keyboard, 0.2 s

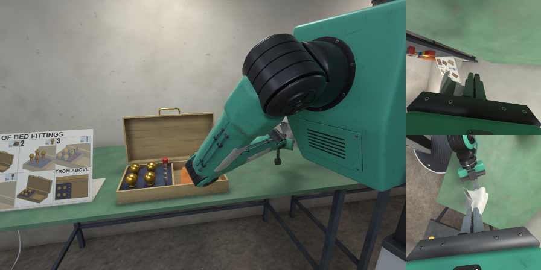R 425 115 954, 0 100 1, -73 0 68, 3. L 410 370 967, 53 42 74, -81 -1 58, 2. Base. Camera 494, -1 30 95, 100 2 0

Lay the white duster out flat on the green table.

R> d8 f2 w2 q6 L> a14 r7 s4 k2 e2 j1 x2
